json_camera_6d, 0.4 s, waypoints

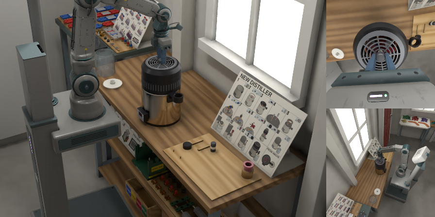R -7 -223 2271, 0 84 55, 45 49 -75, 26. Base. Camera 1363, 0 -84 -55
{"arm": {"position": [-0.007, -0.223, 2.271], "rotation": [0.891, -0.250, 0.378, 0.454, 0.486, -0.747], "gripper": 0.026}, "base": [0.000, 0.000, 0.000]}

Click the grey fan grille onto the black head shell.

{"arm": {"position": [-0.007, -0.229, 2.267], "rotation": [0.891, -0.247, 0.381, 0.454, 0.483, -0.749], "gripper": 0.014}, "base": [0.000, 0.000, 0.000]}
